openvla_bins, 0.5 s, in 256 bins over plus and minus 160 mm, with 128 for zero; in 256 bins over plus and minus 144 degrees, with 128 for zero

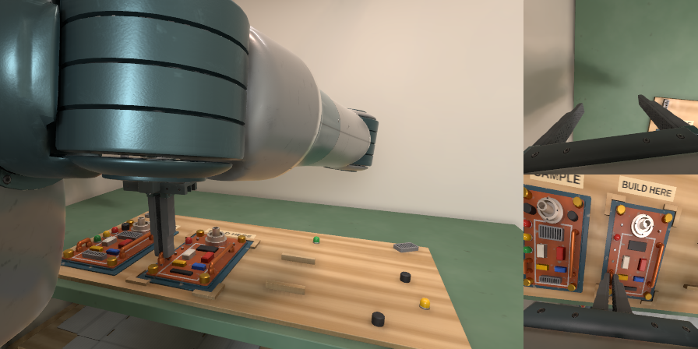R -189 145 666, 1 98 19, 96 5 -28, 8. L -481 -4 1033, -2 98 20, 100 3 -5, 128. Base. Camera 328, 3 -98 -20

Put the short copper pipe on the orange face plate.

128 131 129 128 128 128 1 128 128 128 128 128 128 255 128 128 128
